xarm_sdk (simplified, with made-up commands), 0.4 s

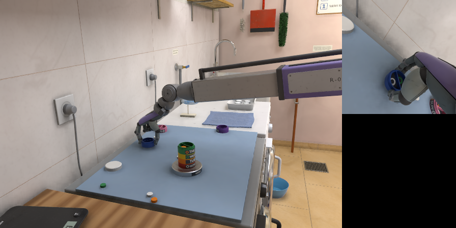R 880 154 885, 0 0 -100, 95 31 0, 49, tips 15 14 122, 24 78 123, 6 79 122, -9 30 73, -17 30 64. Base. Camera 162 930 1307, 58 -76 -28, -80 -60 -4
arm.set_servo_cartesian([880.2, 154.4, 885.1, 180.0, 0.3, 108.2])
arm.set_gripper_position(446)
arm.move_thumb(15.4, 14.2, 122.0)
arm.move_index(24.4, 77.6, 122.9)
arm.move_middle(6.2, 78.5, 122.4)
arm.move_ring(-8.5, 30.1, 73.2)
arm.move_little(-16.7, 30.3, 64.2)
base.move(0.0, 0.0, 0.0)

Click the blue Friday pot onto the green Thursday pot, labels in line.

arm.set_servo_cartesian([845.3, 166.5, 916.5, 180.1, 0.3, 98.3])
arm.set_gripper_position(312)
arm.move_thumb(17.1, 37.0, 116.9)
arm.move_index(22.9, 64.9, 121.5)
arm.move_middle(6.1, 65.8, 119.5)
arm.move_ring(-8.4, 28.5, 67.0)
arm.move_little(-16.1, 30.3, 58.5)
base.move(0.0, 0.2, 0.0)
